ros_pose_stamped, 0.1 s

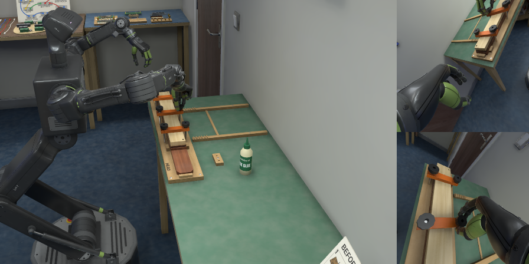R 493 -2 103, 0 0 -100, 48 88 0, 24, tips 14 26 124, 24 65 126, 6 66 124, -10 41 57, -21 40 52. L 370 437 151, 0 0 -100, -82 58 0, 37, tips 15 -21 124, 23 -73 125, 6 -73 125, -10 -40 66, -22 -39 60. Base. Camera 234 -1685 916, 18 86 -48, 98 -20 0
right_pose: {position: {x: 0.4934, y: -0.0019, z: 0.1028}, orientation: {x: 0.250, y: 0.968, z: -0.001, w: 0.000}}
right_gripper: {position: 0.0240}
right_thumb: {thumb_x: 0.0144, thumb_y: 0.0264, thumb_z: 0.1244}
right_index: {index_x: 0.0241, index_y: 0.0648, index_z: 0.1257}
right_middle: {middle_x: 0.0056, middle_y: 0.0659, middle_z: 0.1245}
right_ring: {ring_x: -0.0097, ring_y: 0.0408, ring_z: 0.0573}
right_little: {little_x: -0.0213, little_y: 0.0400, little_z: 0.0522}
left_pose: {position: {x: 0.3697, y: 0.4375, z: 0.1509}, orientation: {x: 0.460, y: -0.888, z: -0.002, w: 0.000}}
left_gripper: {position: 0.0371}
left_thumb: {thumb_x: 0.0153, thumb_y: -0.0207, thumb_z: 0.1245}
left_index: {index_x: 0.0234, index_y: -0.0726, index_z: 0.1253}
left_middle: {middle_x: 0.0061, middle_y: -0.0730, middle_z: 0.1250}
left_ring: {ring_x: -0.0097, ring_y: -0.0402, ring_z: 0.0659}
left_little: {little_x: -0.0217, little_y: -0.0390, little_z: 0.0599}
base: {forward: 0.0000, left: 0.0000, turn_left: 0.000}

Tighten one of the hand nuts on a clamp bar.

right_pose: {position: {x: 0.4938, y: -0.0030, z: 0.1028}, orientation: {x: 0.400, y: 0.917, z: -0.001, w: 0.002}}
right_gripper: {position: 0.0089}
right_thumb: {thumb_x: 0.0169, thumb_y: 0.0395, thumb_z: 0.1212}
right_index: {index_x: 0.0224, index_y: 0.0561, index_z: 0.1232}
right_middle: {middle_x: 0.0060, middle_y: 0.0604, middle_z: 0.1229}
right_ring: {ring_x: -0.0098, ring_y: 0.0413, ring_z: 0.0567}
right_little: {little_x: -0.0211, little_y: 0.0405, little_z: 0.0518}
left_pose: {position: {x: 0.3697, y: 0.4371, z: 0.1511}, orientation: {x: 0.460, y: -0.888, z: -0.003, w: -0.001}}
left_gripper: {position: 0.0368}
left_thumb: {thumb_x: 0.0153, thumb_y: -0.0208, thumb_z: 0.1245}
left_index: {index_x: 0.0234, index_y: -0.0727, index_z: 0.1253}
left_middle: {middle_x: 0.0062, middle_y: -0.0730, middle_z: 0.1250}
left_ring: {ring_x: -0.0097, ring_y: -0.0402, ring_z: 0.0660}
left_little: {little_x: -0.0214, little_y: -0.0392, little_z: 0.0598}
